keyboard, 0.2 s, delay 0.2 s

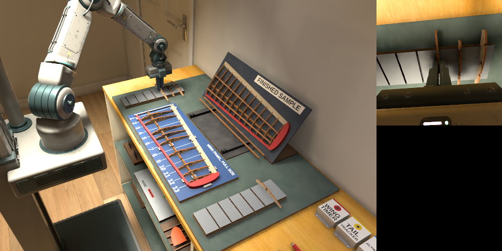R -123 755 1248, 1 100 -1, 88 0 47, 2. Base. Camera 801, 1 62 79, 100 -2 0

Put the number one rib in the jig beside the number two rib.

> a2 r17 s12 q6 x2
